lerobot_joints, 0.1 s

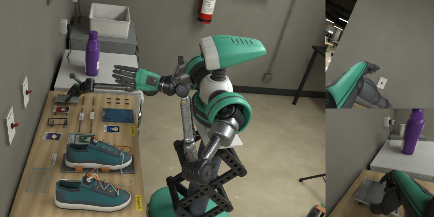R joints 65 10 -8 30 -32 -60 115, 753 -410 28, 61 -5 -79, -7 -100 0, 44, tips 15 6 125, 15 87 126, 6 44 74, -10 40 66, -21 39 60. L joints 55 43 2 127 55 -70 79, 496 192 510, 54 -80 -28, -82 -42 -39, 96, tips 15 12 123, 21 -106 124, 4 -106 125, -13 -107 122, -28 -104 102. Torso joints 254. Base. Camera 651 1304 1062, -23 -82 -53, -97 18 15
{"right_j1.pos": 65.3, "right_j2.pos": 9.5, "right_j3.pos": -8.0, "right_j4.pos": 30.4, "right_j5.pos": -32.3, "right_j6.pos": -60.2, "right_j7.pos": 115.5, "right_grip.pos": 46, "right_thumb_x.pos": 15.4, "right_thumb_y.pos": 6.3, "right_thumb_z.pos": 124.6, "right_index_x.pos": 14.8, "right_index_y.pos": 86.6, "right_index_z.pos": 125.7, "right_middle_x.pos": 6.0, "right_middle_y.pos": 43.7, "right_middle_z.pos": 74.2, "right_ring_x.pos": -9.7, "right_ring_y.pos": 40.1, "right_ring_z.pos": 66.1, "right_little_x.pos": -21.4, "right_little_y.pos": 38.9, "right_little_z.pos": 59.7, "left_j1.pos": 54.6, "left_j2.pos": 43.1, "left_j3.pos": 2.1, "left_j4.pos": 126.8, "left_j5.pos": 54.7, "left_j6.pos": -70.1, "left_j7.pos": 78.9, "left_grip.pos": 100, "left_thumb_x.pos": 15.0, "left_thumb_y.pos": 12.0, "left_thumb_z.pos": 123.1, "left_index_x.pos": 21.1, "left_index_y.pos": -105.6, "left_index_z.pos": 124.2, "left_middle_x.pos": 4.0, "left_middle_y.pos": -106.2, "left_middle_z.pos": 125.3, "left_ring_x.pos": -12.6, "left_ring_y.pos": -106.9, "left_ring_z.pos": 121.5, "left_little_x.pos": -28.1, "left_little_y.pos": -104.4, "left_little_z.pos": 102.2, "t1.pos": 254.1, "forward.pos": 0.0, "left.pos": 0.0, "turn_left.pos": 0.0}

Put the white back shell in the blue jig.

{"right_j1.pos": 66.9, "right_j2.pos": 9.5, "right_j3.pos": -8.3, "right_j4.pos": 26.7, "right_j5.pos": -32.8, "right_j6.pos": -58.4, "right_j7.pos": 116.6, "right_grip.pos": 45, "right_thumb_x.pos": 14.6, "right_thumb_y.pos": 6.8, "right_thumb_z.pos": 124.7, "right_index_x.pos": 14.8, "right_index_y.pos": 86.5, "right_index_z.pos": 125.6, "right_middle_x.pos": 6.1, "right_middle_y.pos": 43.7, "right_middle_z.pos": 74.3, "right_ring_x.pos": -9.8, "right_ring_y.pos": 40.2, "right_ring_z.pos": 65.3, "right_little_x.pos": -21.0, "right_little_y.pos": 38.9, "right_little_z.pos": 59.0, "left_j1.pos": 54.7, "left_j2.pos": 43.1, "left_j3.pos": 1.9, "left_j4.pos": 126.7, "left_j5.pos": 54.6, "left_j6.pos": -70.0, "left_j7.pos": 78.9, "left_grip.pos": 100, "left_thumb_x.pos": 15.0, "left_thumb_y.pos": 12.0, "left_thumb_z.pos": 123.1, "left_index_x.pos": 21.1, "left_index_y.pos": -105.6, "left_index_z.pos": 124.2, "left_middle_x.pos": 4.0, "left_middle_y.pos": -106.2, "left_middle_z.pos": 125.3, "left_ring_x.pos": -12.6, "left_ring_y.pos": -106.9, "left_ring_z.pos": 121.5, "left_little_x.pos": -28.1, "left_little_y.pos": -104.4, "left_little_z.pos": 102.2, "t1.pos": 254.0, "forward.pos": 0.0, "left.pos": 0.0, "turn_left.pos": 0.0}
